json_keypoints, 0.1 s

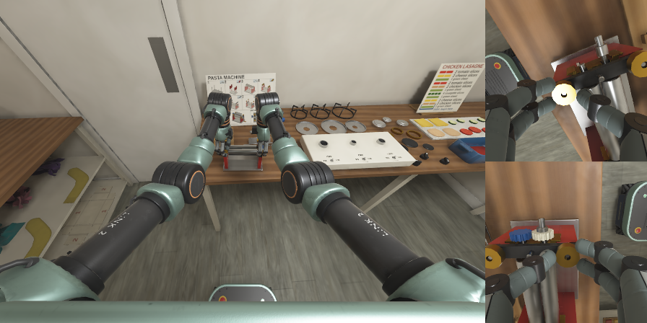R 666 -83 131, 0 0 -100, -100 -3 0, 20, tips 0 -19 146, 12 18 147, -12 18 146. L 666 80 132, 0 0 -100, 91 -42 0, 21, tips 0 20 145, 12 -19 146, -12 -18 147. Base. Head 0 49. Camera 134 0 671, 65 0 -76, 0 -100 0
{"right": {"points": [666.3, -83.2, 251.4, 686.5, -82.6, 131.5, 646.5, -83.6, 131.4], "thumb": [0.0, -19.2, 145.6], "index": [11.5, 17.5, 146.7], "middle": [-11.5, 18.5, 146.4]}, "left": {"points": [665.6, 79.5, 251.6, 684.7, 71.0, 131.7, 647.5, 88.5, 131.6], "thumb": [0.0, 19.6, 145.0], "index": [11.5, -19.0, 146.2], "middle": [-11.5, -18.2, 146.7]}, "base": [0.0, 0.0, 0.000], "head": [0.001, 0.856]}

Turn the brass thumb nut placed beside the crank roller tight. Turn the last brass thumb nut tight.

{"right": {"points": [666.4, -83.2, 251.4, 684.4, -82.8, 131.4, 648.7, -83.4, 131.4], "thumb": [0.0, -20.2, 145.6], "index": [11.5, 12.5, 146.7], "middle": [-11.5, 15.2, 146.3]}, "left": {"points": [666.0, 79.6, 251.3, 679.3, 69.1, 131.4, 653.5, 90.4, 131.3], "thumb": [0.0, 15.6, 145.0], "index": [11.5, -14.9, 146.2], "middle": [-11.5, -13.2, 146.7]}, "base": [0.1, -0.1, 0.000], "head": [0.002, 0.855]}
